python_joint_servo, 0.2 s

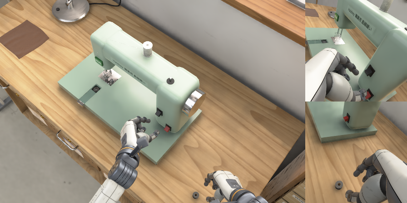R joints -16 57 -10 118 -136 42 -142, 375 -221 74, 0 34 -94, 100 -1 0, 18, tips 15 24 125, 15 70 126, 6 43 74, -10 40 66, -21 39 60. L joints 26 4 -40 88 -10 -49 101, 567 -59 161, 43 -70 -57, -85 -52 0, 18, tips 15 -24 124, 15 -70 126, 6 -43 75, -10 -40 66, -21 -39 59. Torso joints 646. Camera 122 -25 1101, 49 -4 -87, -8 -100 0
right.servo_j([-0.278, 0.994, -0.174, 2.055, -2.373, 0.736, -2.473])
right.gripper.move(0.018)
right.move_thumb(0.015, 0.024, 0.125)
right.move_index(0.015, 0.070, 0.126)
right.move_middle(0.006, 0.043, 0.074)
right.move_ring(-0.010, 0.040, 0.066)
right.move_little(-0.021, 0.039, 0.060)
left.servo_j([0.455, 0.077, -0.696, 1.535, -0.180, -0.855, 1.755])
left.gripper.move(0.018)
left.move_thumb(0.015, -0.024, 0.124)
left.move_index(0.015, -0.070, 0.126)
left.move_middle(0.006, -0.043, 0.075)
left.move_ring(-0.010, -0.040, 0.066)
left.move_little(-0.021, -0.039, 0.059)
torso.move(0.646)

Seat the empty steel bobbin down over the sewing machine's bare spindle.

right.servo_j([-0.239, 0.938, -0.228, 2.011, -2.416, 0.730, -2.487])
right.move_index(0.015, 0.071, 0.126)
right.move_ring(-0.010, 0.041, 0.065)
right.move_little(-0.021, 0.039, 0.059)
left.move_thumb(0.015, -0.023, 0.124)
left.move_index(0.015, -0.071, 0.125)
left.move_middle(0.007, -0.044, 0.074)
left.move_ring(-0.010, -0.040, 0.065)
left.move_little(-0.020, -0.039, 0.060)
